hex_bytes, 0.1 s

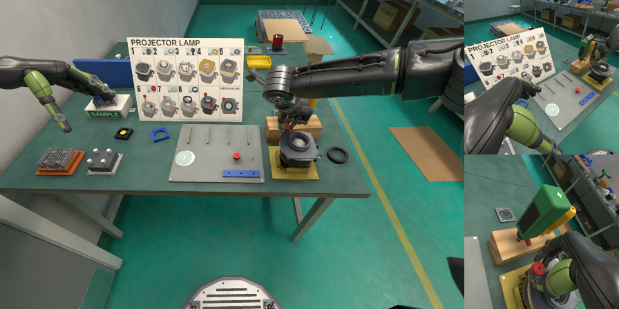R 170 433 465, 0 100 1, 75 -1 66, 18, tips 14 31 124, 24 64 125, 6 64 124, -10 40 62, -21 39 56. L -298 265 337, 54 82 -21, -35 -1 -94, 96, tips 15 12 123, 21 -106 124, 4 -106 125, -13 -107 122, -28 -104 102. Base. Head -1 51. Camera 553, 0 78 63, 100 0 0

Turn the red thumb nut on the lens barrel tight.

8057FF7FE7FC800A7FF828008008007FA7EB7FD8017F27FF8018007EB800800800800800800800800800000800800800800800800800800800800800800800800800800800800800800
